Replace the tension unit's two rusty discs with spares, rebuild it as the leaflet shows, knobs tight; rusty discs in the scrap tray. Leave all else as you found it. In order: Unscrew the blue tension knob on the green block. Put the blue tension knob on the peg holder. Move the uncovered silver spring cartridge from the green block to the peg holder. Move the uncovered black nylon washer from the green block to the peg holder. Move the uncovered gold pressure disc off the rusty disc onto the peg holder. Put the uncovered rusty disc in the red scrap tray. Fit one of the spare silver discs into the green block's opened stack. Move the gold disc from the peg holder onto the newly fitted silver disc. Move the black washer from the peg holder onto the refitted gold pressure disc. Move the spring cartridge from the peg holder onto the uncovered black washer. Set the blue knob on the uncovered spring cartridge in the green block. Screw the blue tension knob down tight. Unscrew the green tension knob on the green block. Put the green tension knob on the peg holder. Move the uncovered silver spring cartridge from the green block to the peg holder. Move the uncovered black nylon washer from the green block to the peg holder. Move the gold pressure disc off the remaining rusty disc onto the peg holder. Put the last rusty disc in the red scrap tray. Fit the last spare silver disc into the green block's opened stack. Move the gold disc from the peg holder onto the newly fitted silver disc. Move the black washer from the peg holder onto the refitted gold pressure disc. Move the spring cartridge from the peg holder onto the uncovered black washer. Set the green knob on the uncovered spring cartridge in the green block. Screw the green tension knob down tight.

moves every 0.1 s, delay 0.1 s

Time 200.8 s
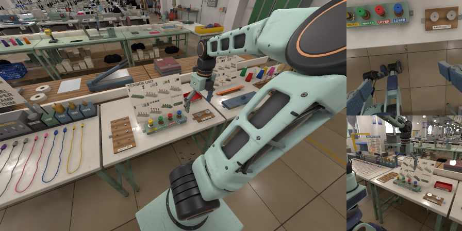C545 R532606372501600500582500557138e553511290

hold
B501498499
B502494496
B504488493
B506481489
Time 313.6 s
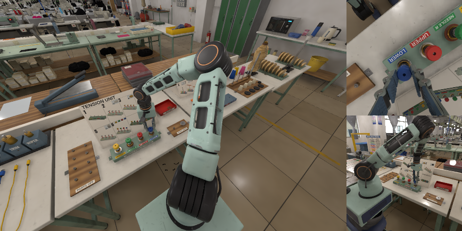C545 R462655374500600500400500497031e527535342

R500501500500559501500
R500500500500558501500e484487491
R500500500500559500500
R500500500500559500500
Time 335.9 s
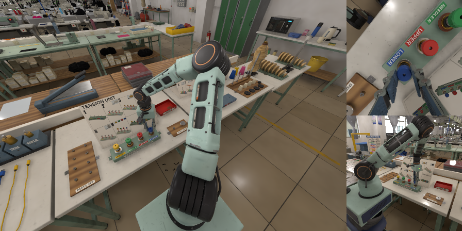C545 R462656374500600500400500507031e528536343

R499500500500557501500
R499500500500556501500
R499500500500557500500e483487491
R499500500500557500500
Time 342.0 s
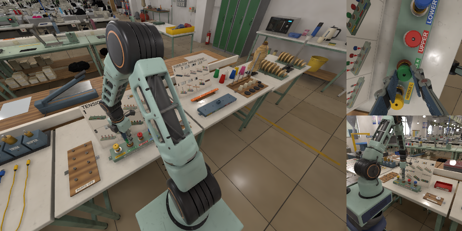C545 R432656353500600500593500464031e481520320

R500500499500442499500
R500500499500441499500e516507517
R501500499500441499500
R501500499499442499500
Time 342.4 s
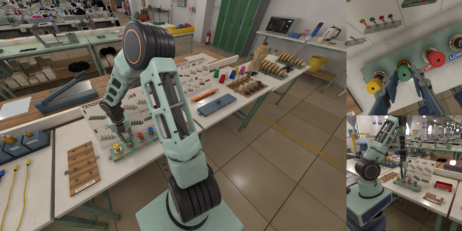C545 R432656353500600501580500560031e489523328

R501500499500441499500
R501500499500442499500
R501500499500442499500e515512517
R501500499500442499500
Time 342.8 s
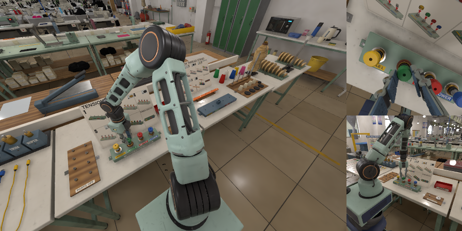C545 R431656353500600500503500600031e496528335

R501500499500441499500
R501501499500441500500
R501501499500441500500e516516516
R501501499500442500500
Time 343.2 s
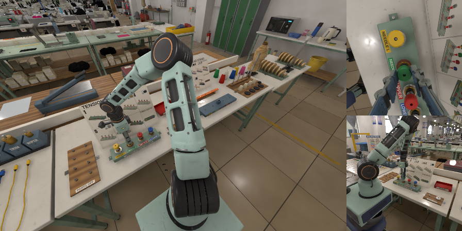C545 R431656353500600500424500565031e502534342

R501501499500441500500
R501501499500441499500e513518514
R501501499500441499500
R501501499500446499500
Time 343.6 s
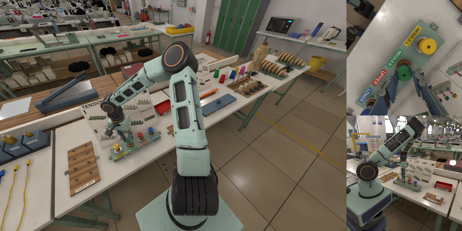C545 R431655353500600500402500481031e508541347

R501501499500467500500
R501501499499492500510
R501501499499523500508e497497498
R500501500500547500500
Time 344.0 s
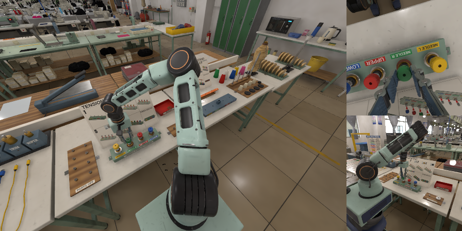C545 R432656353500600500416500445033e509543349

R500500500500557500500
R499499500500558500500
R500499500500559500500e489485488
R500499500500559501500
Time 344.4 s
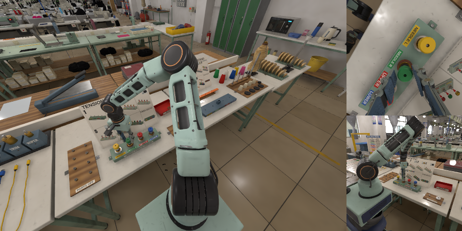C545 R432656353500600500405500532039e503535343

R500500500500558501500
R500500500500559500500
R500500500499559500500
R500499501499559501500e487489486
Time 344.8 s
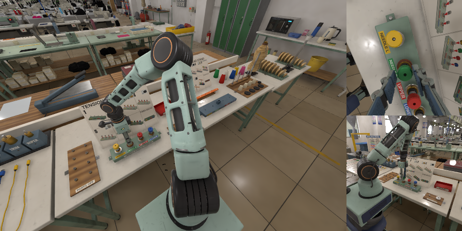C545 R432656353500600500466500594039e497529336

R500499501500558500500
R500500500500557500500
R499500500500558500500e487491486
R500499500500559500500
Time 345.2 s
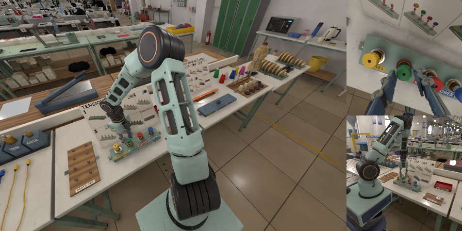C545 R432656353500600500552500585039e491524330

R500499500500558501500
R499500499500559501500
R500500500499559500500
R500500501499558500500e488496488
